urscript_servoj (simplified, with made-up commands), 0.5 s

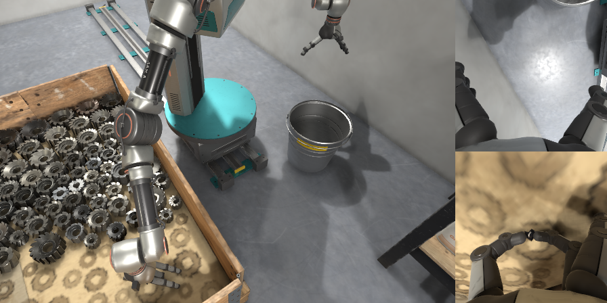R joints -21 35 34 49 49 -60 -76, 66 -770 1, 0 0 -100, 94 33 0, 10, tips 0 -17 129, 23 98 133, 0 11 130, -23 99 133. L joints 77 62 -114 125 63 -66 99, 450 329 261, 0 0 -100, -88 -47 0, 126, tips 0 102 125, 23 -102 129, 0 -102 129, -23 -100 130. Torso joints 332. Base. Camera 397 -924 960, -21 60 -77, 95 31 -1
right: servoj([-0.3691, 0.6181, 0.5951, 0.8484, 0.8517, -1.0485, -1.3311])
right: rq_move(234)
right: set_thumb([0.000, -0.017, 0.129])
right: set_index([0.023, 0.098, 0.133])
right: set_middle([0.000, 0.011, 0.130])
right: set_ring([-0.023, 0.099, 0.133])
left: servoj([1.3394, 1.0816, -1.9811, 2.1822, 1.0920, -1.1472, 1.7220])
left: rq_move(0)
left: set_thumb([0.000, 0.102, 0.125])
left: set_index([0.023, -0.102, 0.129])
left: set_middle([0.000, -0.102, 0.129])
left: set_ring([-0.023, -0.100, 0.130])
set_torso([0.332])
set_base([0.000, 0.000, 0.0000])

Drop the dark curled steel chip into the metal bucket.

right: servoj([-0.4586, 0.5986, 0.6470, 1.0119, 0.8378, -1.1231, -1.2631])
right: rq_move(255)
right: set_thumb([0.000, -0.014, 0.127])
right: set_index([0.023, 0.093, 0.138])
right: set_middle([0.000, 0.006, 0.128])
right: set_ring([-0.023, 0.093, 0.138])
left: servoj([1.3397, 1.0824, -1.9809, 2.1809, 1.0930, -1.1467, 1.7198])
left: set_index([0.023, -0.103, 0.128])
left: set_middle([0.000, -0.103, 0.128])
left: set_ring([-0.023, -0.102, 0.128])
set_base([0.000, 0.000, -0.0003])
